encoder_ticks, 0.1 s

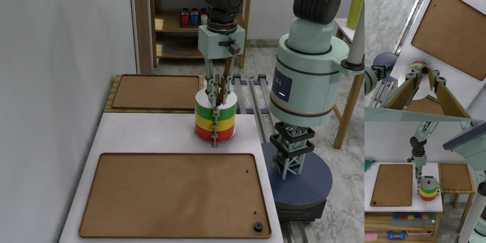R joints -23 27 124 1 29 -64, 583 236 210, 0 0 -100, 100 -6 0, 23. Torso joints 149. Base. Camera 1088 1148 867, -31 -75 -59, -92 38 0
1786,2352,3459,2055,2381,1322,23,149,0,0,2048

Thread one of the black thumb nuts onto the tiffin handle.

1786,2354,3460,2055,2378,1322,12,149,0,0,2048
